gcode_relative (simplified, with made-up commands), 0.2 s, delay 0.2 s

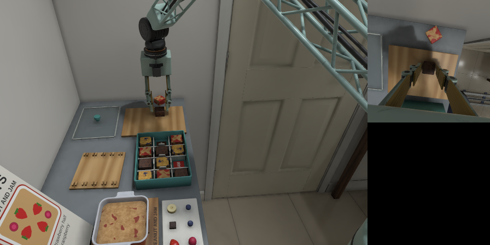R 554 -788 60, -1 0 -100, -100 0 1, 54. Camera 534 184 677, -7 -80 -59, -100 9 0

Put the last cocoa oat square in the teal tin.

G91 G1 X0.1 Y0.0 Z0.0 A0.0 B-0.2 C0.0 S54.1
